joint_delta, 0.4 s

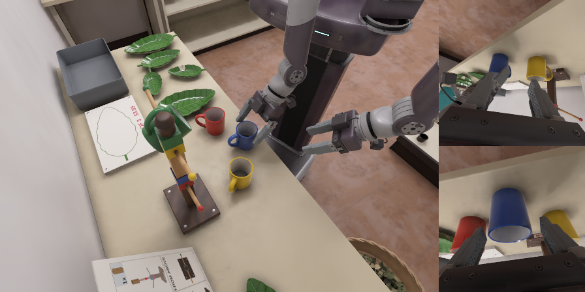R joints -49 37 63 67 90 -31 -24, 391 22 79, 50 -20 -84, 34 94 -2, 94. L joints 33 44 29 108 -101 -45 -3, 369 208 159, 25 -66 -71, 94 35 1, 60. Torso joints 860. Base. Camera 813 278 694, -41 -39 -82, -65 76 -2

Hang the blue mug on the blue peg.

R509482559437525502461500 L500507475519500500499500 T496 B500500500
